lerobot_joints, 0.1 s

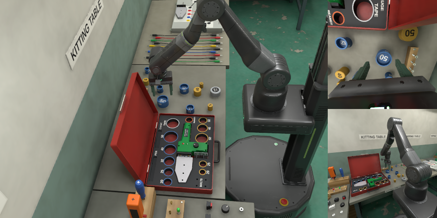R joints -3 46 87 1 47 85, 566 -33 82, 0 1 -100, 99 13 0, 75. Torso joints 435. Base. Camera 313 1118 1191, 15 -68 -72, -99 -12 -9
{"j1.pos": -3.5, "j2.pos": 46.0, "j3.pos": 87.2, "j4.pos": 0.7, "j5.pos": 46.9, "j6.pos": 85.4, "grip.pos": 68, "t1.pos": 435.2, "forward.pos": 0.0, "left.pos": 0.0, "turn_left.pos": 0.0}

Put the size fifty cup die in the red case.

{"j1.pos": -3.3, "j2.pos": 47.7, "j3.pos": 86.2, "j4.pos": -0.1, "j5.pos": 46.3, "j6.pos": 85.4, "grip.pos": 68, "t1.pos": 435.2, "forward.pos": -0.1, "left.pos": 0.1, "turn_left.pos": 0.0}
